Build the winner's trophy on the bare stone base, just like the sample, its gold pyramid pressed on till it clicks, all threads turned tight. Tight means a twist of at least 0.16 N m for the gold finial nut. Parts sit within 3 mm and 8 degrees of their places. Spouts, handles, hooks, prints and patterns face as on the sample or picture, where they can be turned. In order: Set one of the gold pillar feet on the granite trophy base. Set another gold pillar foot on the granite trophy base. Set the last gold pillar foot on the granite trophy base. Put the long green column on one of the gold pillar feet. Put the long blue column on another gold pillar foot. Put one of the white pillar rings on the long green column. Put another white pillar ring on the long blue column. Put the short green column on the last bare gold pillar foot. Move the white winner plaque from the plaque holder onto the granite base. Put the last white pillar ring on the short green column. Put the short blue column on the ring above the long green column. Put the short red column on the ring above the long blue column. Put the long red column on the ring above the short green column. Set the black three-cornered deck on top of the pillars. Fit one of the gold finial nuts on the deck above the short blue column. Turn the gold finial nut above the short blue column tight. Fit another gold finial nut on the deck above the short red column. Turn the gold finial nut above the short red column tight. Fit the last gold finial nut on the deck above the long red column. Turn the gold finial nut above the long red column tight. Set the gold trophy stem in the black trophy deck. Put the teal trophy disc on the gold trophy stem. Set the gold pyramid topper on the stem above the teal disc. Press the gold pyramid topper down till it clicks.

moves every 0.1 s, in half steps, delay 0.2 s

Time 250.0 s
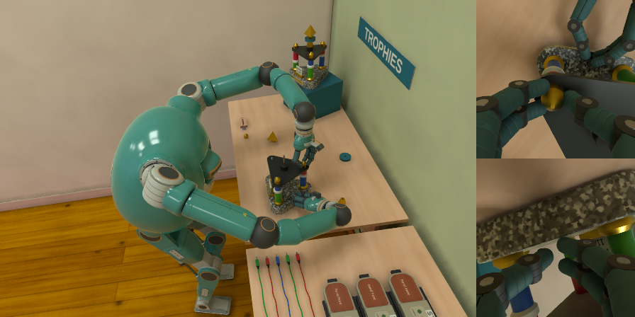C542 R529752470448540576414474455003t500489646i512509646m488510647e495704395 L538721484500600500421500438012t500514644i512486646m488485646e513662555

hold
Ri500503501
Ri500497499
Ri500495498
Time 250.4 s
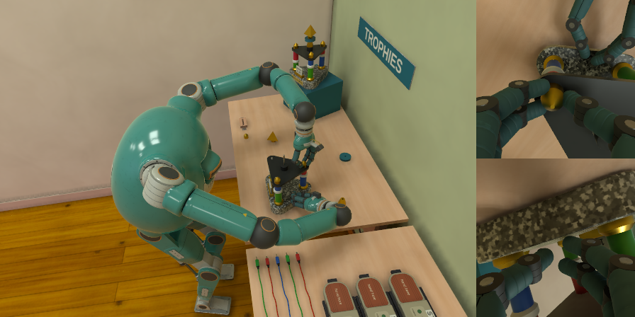C542 R529752470448540576414474455006t500489646i512515649m488510647e495704395 L538721484500600500421500438011t500514644i512486646m488484646e513662555

Ri500495498 Lt500472484i500522489m500522490
R499494497498500499500t500491500i500505499m500508500 Lt500486494i500511496m500511496
R497482489496498498500t500483500i500515499m500517500 Lt500501500i500500501m500500501
R510472469496498498500t500478500i500521500m500522500 L502498501t500501500i500499500m500499500
R532466447 Lt500502500i500497500m500497500
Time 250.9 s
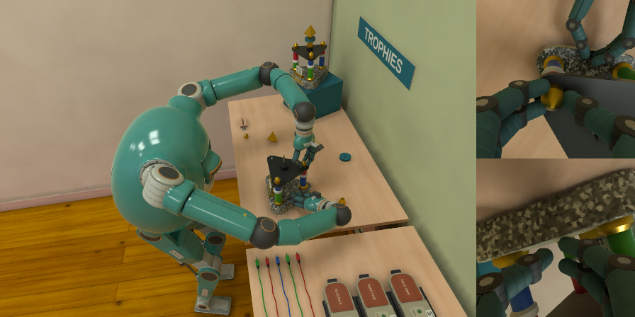C542 R528751470448541575414474455012t500485646i512514647m488513647e495702393 L538721484500600500421500438013t500515645i512486646m488484646e513662555

R530468441496502500500 Lt500502499i500496499m500496499
R508470452490504497500 Lt500508500i500489500m500490500
R491466450483506493500 L498498499t500512500i500489500m500489500
R483454436476508489500 L498494499t500509500m500493500
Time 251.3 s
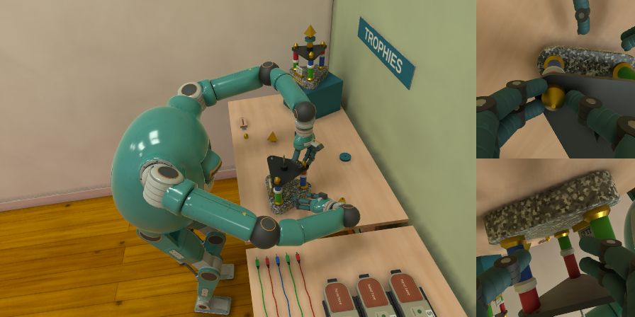C542 R533744459449544574414474457049t500466646i512532647m488532647e495697388 L538721484500600500421500438020t500519645i512482646m488480646e513662555

R478446424473510487500 L500482500500498500500t500505500m500497500
R475440416469512485500 L499468502500496500500i500498500
R475440413468512487500 L492462523500486500500
R476440414468512487500 L482466554500470500500
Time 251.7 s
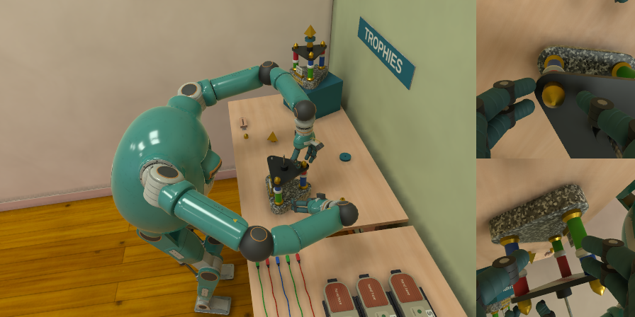C542 R529734444459561568409475468050t500466646i512532647m488533647e486682368 L538718484500600500422500437039t500529645i512473647m488472646e513660555

R475440416468512487500 L475486580500458500500
R475440416468510487500 L471510591500454500500
R475442416468510487500 L469528595501454503500
R475442416468512487500e441438470 L470536593501452503500e454502584
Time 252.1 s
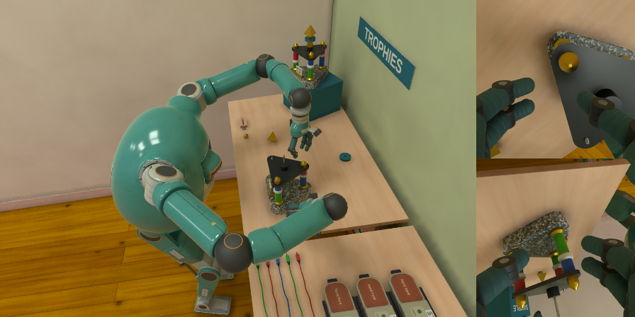C542 R524721425473580554404478483050t500466646i512532647m488533647e473666356 L534713497501600500439500420040t500529645i512472647m488472646e507657570

R476440414467512489500 L470540593500452500500
R475440416467512489500 L469542590500454500500
R475442416467512489500 L470548588502452501500
R477444417467512489500 L472552585502452501500
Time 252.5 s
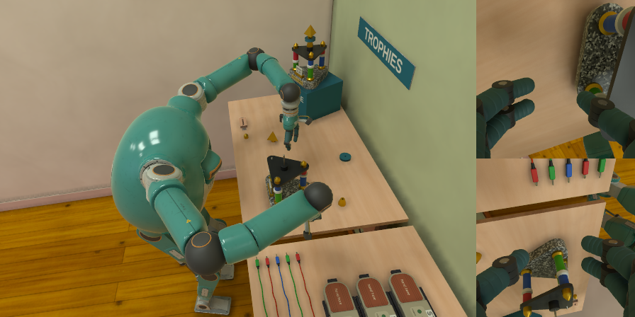C542 R519709405485593534401486496050t500466646i512532647m488533647e460654349 L528721518501600499472500404040t500529645i512472647m488472646e496659589

R478446420469510490500 L474558577500456500500
R478448424471510491500 L478562565500458500500
R482458438477510492500 L487558545500464500500
R488470455482506495500 L494548524500474500500
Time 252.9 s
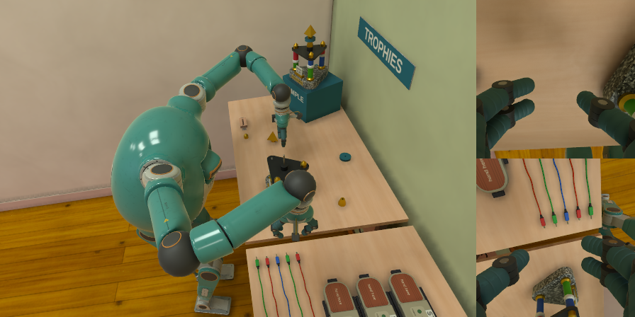C542 R515696387496599512400495507050t500466646i512532647m488533647e449649347 L522733536501600500507500400040t500529645i512472647m488472646e484661601

R495484472489504496500 L498530508502486501500
R499494490 L499512502
L500502500500500500500
hold
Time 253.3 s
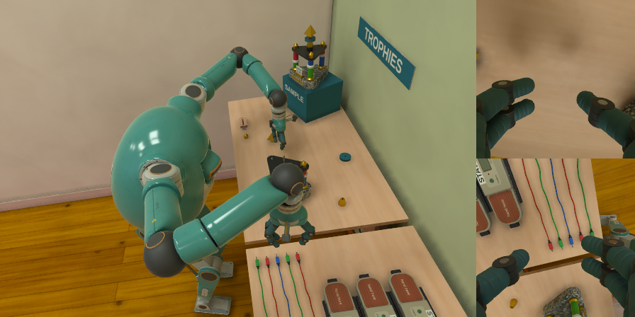C542 R512691378501600500401501513050t500466646i512532647m488533647e445648346 L520742541500600500523500403040t500529645i512472647m488472646e483664602

R500500500
B496501506
B486503521
B475506539
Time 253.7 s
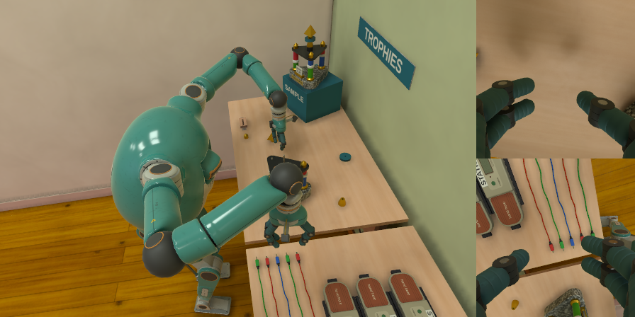C542 R512691378500600500401500512050t500466646i512532647m488533647e446648346 L520742541500600500523500403040t500529645i512472647m488472646e481664603

B467507550
B466507550
B473506540
B486503522
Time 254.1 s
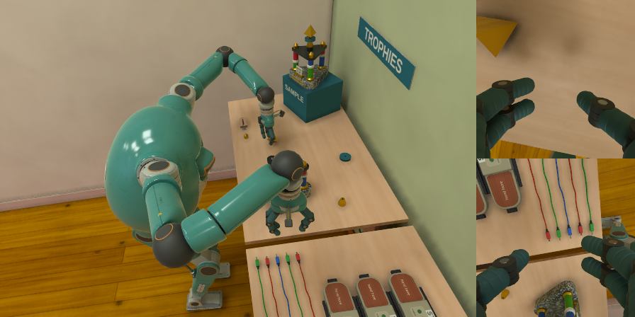C542 R513690394500600500400500500050t500466646i512532647m488533647e451648355 L501742557500600500535500406040t500529645i512472647m488472646e452664614

hold
hold
hold
hold
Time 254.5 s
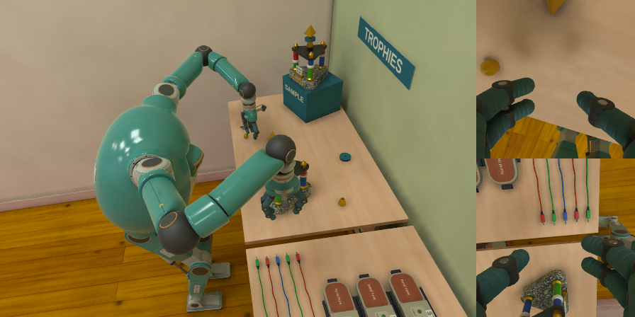C542 R512690401500600500400500494050t500466646i512532647m488533647e452648358 L491742563500600500540500408040t500529645i512472647m488472646e443664617

hold
hold
hold
L492504514500492500500
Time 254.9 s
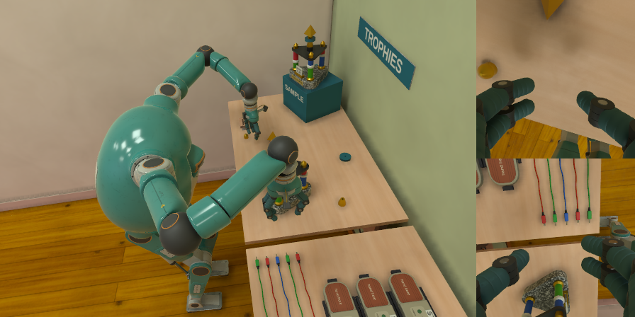C542 R512690401500600500400500495050t500466646i512532647m488533647e452648358 L491742563500600500540500408040t500529645i512472647m488472646e443664617

L484506530500484500500
L479508543500476500500
L475510550500470500500
L471514553500470500500
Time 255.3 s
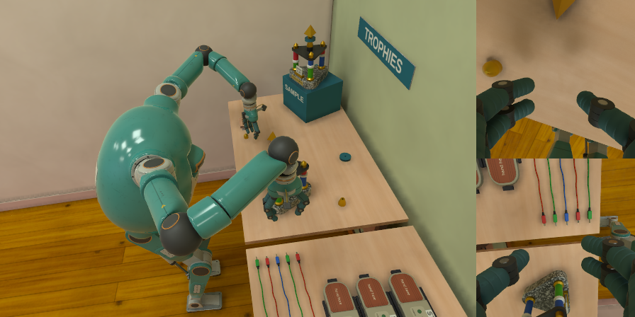C542 R512690401500600500400500495050t500466646i512532647m488533647e452648358 L489743567500600500547500412040t500529645i512472647m488472646e438663619

L471516553500470500500
L474520552500468500500
L476524548500470500500
L482528533500476500500
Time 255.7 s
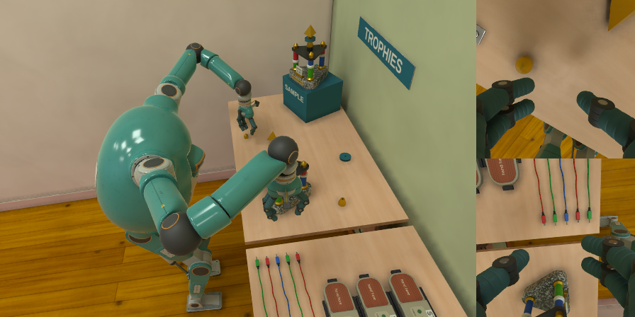C542 R512691401500600500400500495050t500466646i512532647m488533647e452648358 L483746579500600500567500426040t500529645i512472647m488472646e427660622

L490526518500482500500
L496516507502490501500
hold
hold
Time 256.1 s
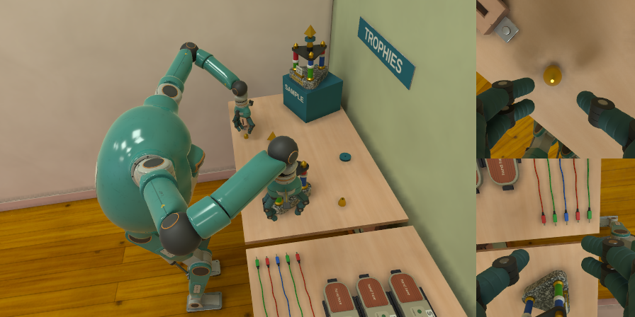C542 R512691401500600500400500495050t500466646i512532647m488533647e452648358 L480751585500600500578500438040t500529645i512472647m488472646e424660623

hold
L503510504t500496500i500505500m500504500
L502520508498500499500
L502530508i500505500
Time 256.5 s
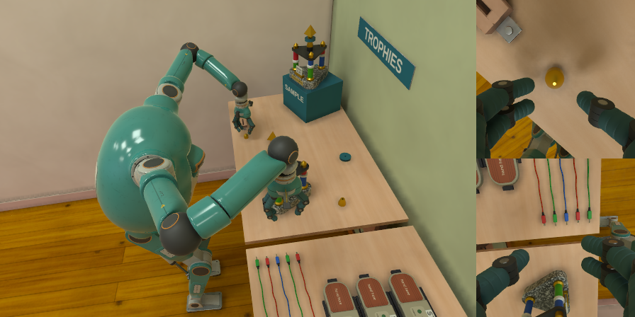C542 R512690401500600500400500495050t500466646i512532647m488533647e452648358 L480752586500600500579500438038t500528645i512473647m488473646e425661623

L502536505t500496501i500505500m500504501
L500532500i500505500m500504501
L500524500t500496500i500505500m500504500
Lt500495500i500505500m500506500
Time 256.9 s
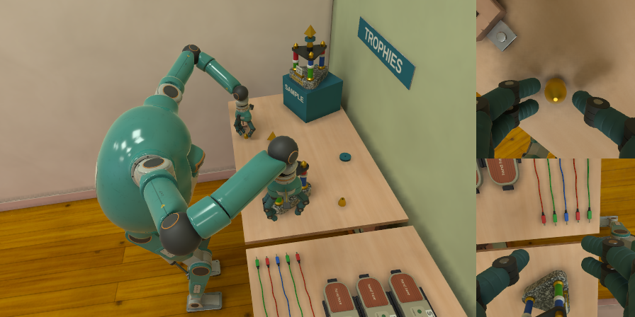C542 R512691401500600500400500495050t500466646i512532647m488533647e452648358 L480759587500600500579500438028t500523646i512479647m488477647e427664623

L500504500t500495500i500505500m500506500
L500500500t500495500i500505500m500505500
Lt500495500i500505500m500506500
Lt500500499i500500499m500506500
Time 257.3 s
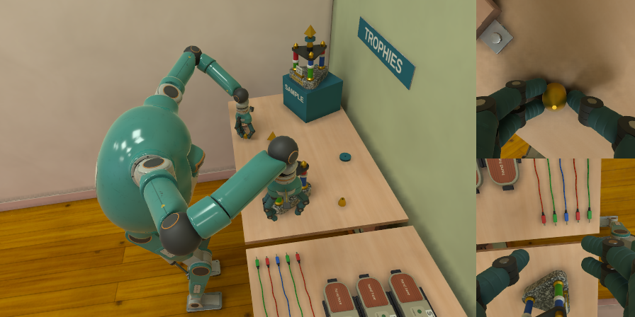C542 R512690401500600500400500495050t500466646i512532647m488533647e452648358 L481761587500600500579500438018t500519646i512484647m488483647e427665623

Lt500497499i500503499m500502499
Lt500491497i500506498m500505498
Lt500488496i500508498m500506497
L501496498t500490496
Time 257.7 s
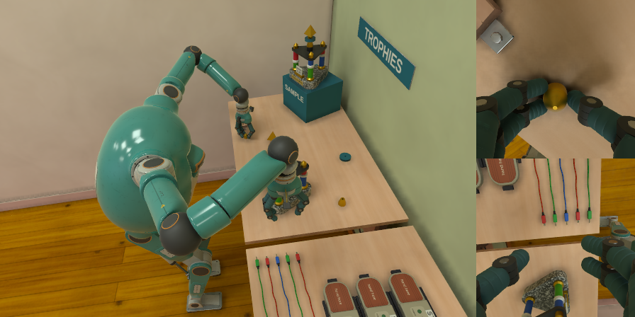C542 R512691401500600500400500495050t500466646i512532647m488533647e452648358 L480761587500600500579500438016t500518646i512485647m488485647e427665623

L501480494500496500500i500508497m500507497
L506462485500492500500t500491497
L515450460500480500500
L523446437500468500500e535492490
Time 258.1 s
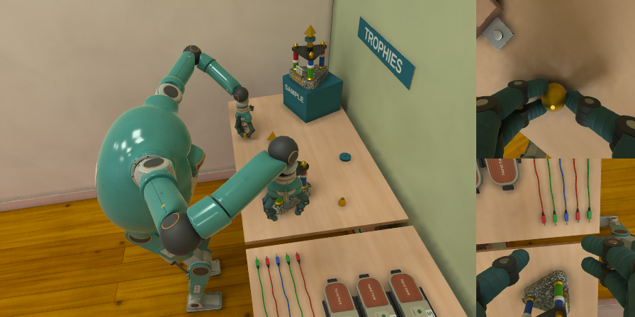C542 R512690401500600500400500495050t500466646i512532647m488533647e452648358 L481757585500600500580499441014t500517645i512485647m488485647e427663623

L527448421500464500500
L530454416500462500500
L531456414499462502500
L531456414499462502500
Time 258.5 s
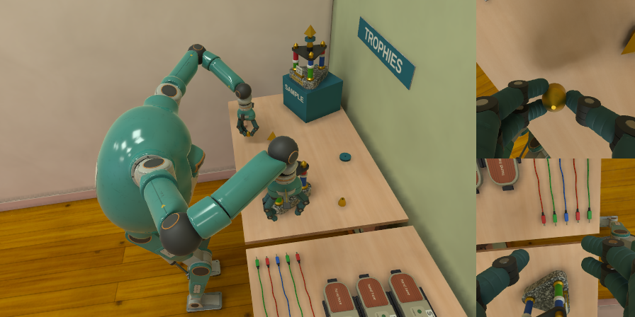C542 R512691401500600500400500495050t500466646i512532647m488533647e452648358 L486745569501600500593499464014t500517645i512485647m488485647e437663620

L532456413500462500500
L531456410500460500500e574494456
L530456412500460500500
L531456414500462500500
